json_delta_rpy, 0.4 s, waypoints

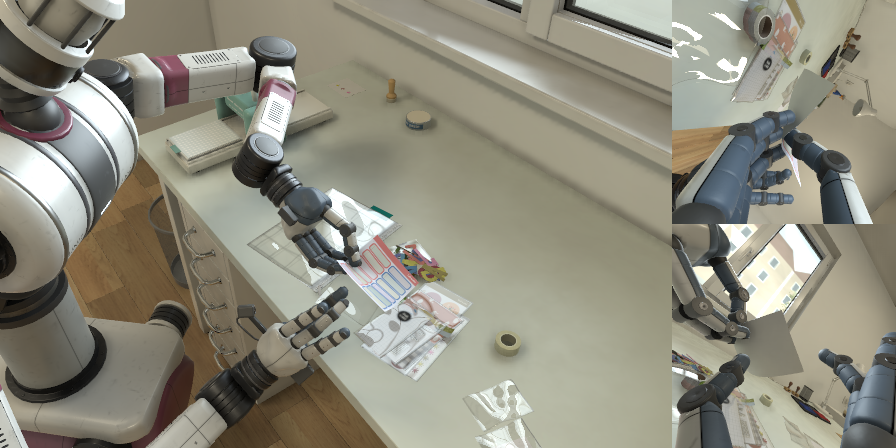R 632 -36 131, 69 51 50, 15 -79 60, 80, tips 0 -49 145, 23 103 129, 0 48 147, -23 103 129. L 633 55 130, 74 -49 -46, 59 16 79, 0, tips 0 8 146, 23 3 145, 0 -8 148, -23 -1 146. Camera 760 -662 835, -15 74 -65, 98 17 -3

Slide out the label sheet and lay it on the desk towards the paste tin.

{"right": {"position": {"x": -10.7, "y": -56.3, "z": 2.3}, "rotation": {"roll": -7.2, "pitch": 0.7, "yaw": -0.3}, "thumb": {"thumb_x": 0.0, "thumb_y": -0.9, "thumb_z": -0.6}, "index": {"index_x": 0.0, "index_y": -0.7, "index_z": 0.9}, "middle": {"middle_x": 0.0, "middle_y": 0.5, "middle_z": -0.2}, "ring": {"ring_x": 0.0, "ring_y": -0.8, "ring_z": 0.4}}, "left": {"position": {"x": 18.3, "y": 57.7, "z": 9.8}, "rotation": {"roll": 2.0, "pitch": 0.2, "yaw": 1.7}, "grip": 0.01, "thumb": {"thumb_x": 0.0, "thumb_y": -8.9, "thumb_z": -4.2}, "index": {"index_x": 0.0, "index_y": 0.7, "index_z": -0.4}, "middle": {"middle_x": 0.0, "middle_y": 8.2, "middle_z": -3.1}, "ring": {"ring_x": 0.0, "ring_y": 1.3, "ring_z": -0.6}}}
